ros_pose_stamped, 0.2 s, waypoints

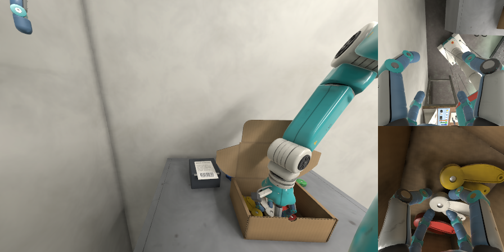R 209 -456 921, 3 -9 -100, 44 -89 9, 36, tips 0 -28 123, 26 0 123, 0 21 123, -24 0 123. L 455 34 1382, -3 -4 -100, 9 -100 3, 89, tips 0 51 123, 51 0 123, 0 -51 123, -51 0 123. Base. Head -40 17. Camera 147 -60 1299, 73 -62 -30, -65 -76 0
right_pose: {position: {x: 0.2090, y: -0.4563, z: 0.9205}, orientation: {x: 0.972, y: 0.229, z: 0.005, w: 0.046}}
right_gripper: {position: 0.0362}
right_thumb: {thumb_x: 0.0000, thumb_y: -0.0283, thumb_z: 0.1230}
right_index: {index_x: 0.0255, index_y: 0.0000, index_z: 0.1227}
right_middle: {middle_x: 0.0000, middle_y: 0.0213, middle_z: 0.1232}
right_ring: {ring_x: -0.0244, ring_y: 0.0000, ring_z: 0.1229}
left_pose: {position: {x: 0.4553, y: 0.0341, z: 1.3816}, orientation: {x: 0.999, y: 0.044, z: -0.018, w: 0.017}}
left_gripper: {position: 0.0893}
left_thumb: {thumb_x: 0.0000, thumb_y: 0.0514, thumb_z: 0.1233}
left_index: {index_x: 0.0513, index_y: 0.0000, index_z: 0.1233}
left_middle: {middle_x: 0.0000, middle_y: -0.0513, middle_z: 0.1233}
left_ring: {ring_x: -0.0512, ring_y: 0.0000, ring_z: 0.1233}
base: {forward: 0.0000, left: 0.0000, turn_left: 0.000}
head: {pan: -0.701, tilt: 0.302}

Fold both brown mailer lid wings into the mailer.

right_pose: {position: {x: 0.2091, y: -0.4568, z: 0.9214}, orientation: {x: 0.972, y: 0.229, z: 0.005, w: 0.046}}
right_gripper: {position: 0.0356}
right_thumb: {thumb_x: 0.0000, thumb_y: -0.0279, thumb_z: 0.1230}
right_index: {index_x: 0.0253, index_y: 0.0000, index_z: 0.1226}
right_middle: {middle_x: 0.0000, middle_y: 0.0210, middle_z: 0.1231}
right_ring: {ring_x: -0.0242, ring_y: 0.0000, ring_z: 0.1228}
left_pose: {position: {x: 0.4552, y: 0.0341, z: 1.3816}, orientation: {x: 0.999, y: 0.044, z: -0.018, w: 0.017}}
left_gripper: {position: 0.0897}
left_thumb: {thumb_x: 0.0000, thumb_y: 0.0516, thumb_z: 0.1233}
left_index: {index_x: 0.0516, index_y: 0.0000, index_z: 0.1232}
left_middle: {middle_x: 0.0000, middle_y: -0.0516, middle_z: 0.1232}
left_ring: {ring_x: -0.0516, ring_y: 0.0000, ring_z: 0.1232}
